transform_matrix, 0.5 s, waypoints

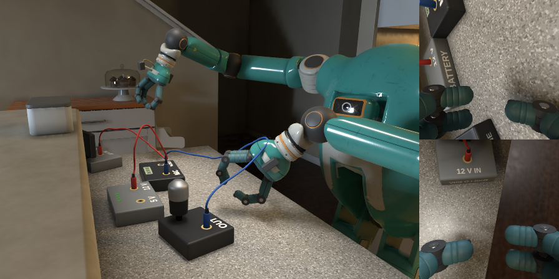R 553 -469 1079, 43 -18 -88, 13 -96 25, 26, tips 0 -22 130, 12 21 131, -12 21 130. L 527 16 961, 54 -53 -65, -50 41 -76, 26, tips 0 22 130, 12 -21 131, -12 -22 131. Base. Camera 902 615 1250, -47 -85 -24, -88 48 0
right matrix: 0.892 0.128 0.435 0.553 0.223 -0.959 -0.176 -0.469 0.394 0.254 -0.883 1.079; gripper: 0.026; thumb: 0.000 -0.022 0.130; index: 0.012 0.021 0.131; middle: -0.012 0.021 0.130
left matrix: -0.672 -0.503 0.544 0.527 -0.740 0.415 -0.530 0.016 0.041 -0.758 -0.651 0.961; gripper: 0.026; thumb: 0.000 0.022 0.130; index: 0.012 -0.021 0.131; middle: -0.012 -0.022 0.131
base: 0.000 0.000 0.000

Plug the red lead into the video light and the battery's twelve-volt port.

right matrix: 0.892 0.128 0.434 0.553 0.224 -0.959 -0.176 -0.469 0.393 0.254 -0.884 1.078; thumb: 0.000 -0.023 0.130
left matrix: -0.577 -0.783 0.232 0.475 -0.816 0.540 -0.206 0.066 0.036 -0.308 -0.951 0.939; middle: -0.012 -0.021 0.131
